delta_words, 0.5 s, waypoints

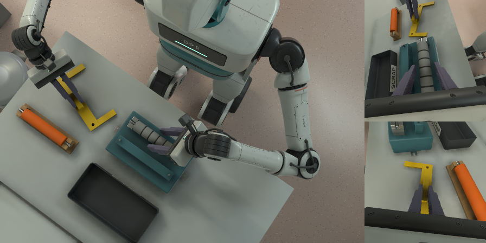R -332 1268 273, 37 76 -53, -82 0 -57, 15. L -63 1208 140, -61 78 15, 55 27 79, 54. Base. Camera 1295, 1 99 16, 100 -1 0

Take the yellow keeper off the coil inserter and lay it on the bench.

R tipaway 0 open 25 L tipaway 0 close 40 B501500500
